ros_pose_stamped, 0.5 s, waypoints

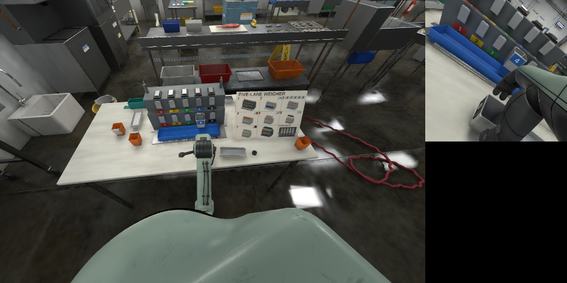R 493 -285 72, 8 -6 -100, 82 -56 10, 77, tips 19 8 149, 31 105 150, 8 104 150, -13 48 80. Base. Head -38 52. Camera 89 -47 747, 48 -38 -79, -62 -79 0
pose: {position: {x: 0.4930, y: -0.2847, z: 0.0715}, orientation: {x: 0.884, y: 0.465, z: 0.023, w: 0.043}}
gripper: {position: 0.0774}
thumb: {thumb_x: 0.0194, thumb_y: 0.0079, thumb_z: 0.1486}
index: {index_x: 0.0305, index_y: 0.1047, index_z: 0.1501}
middle: {middle_x: 0.0084, middle_y: 0.1042, middle_z: 0.1500}
ring: {ring_x: -0.0134, ring_y: 0.0483, ring_z: 0.0797}
base: {forward: 0.0000, left: 0.0000, turn_left: 0.000}
head: {pan: -0.667, tilt: 0.906}

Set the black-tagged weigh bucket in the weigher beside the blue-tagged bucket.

pose: {position: {x: 0.4929, y: -0.2846, z: 0.0694}, orientation: {x: 0.884, y: 0.465, z: 0.023, w: 0.044}}
gripper: {position: 0.0608}
thumb: {thumb_x: 0.0194, thumb_y: 0.0184, thumb_z: 0.1486}
index: {index_x: 0.0305, index_y: 0.0955, index_z: 0.1501}
middle: {middle_x: 0.0084, middle_y: 0.0948, middle_z: 0.1500}
ring: {ring_x: -0.0134, ring_y: 0.0483, ring_z: 0.0798}
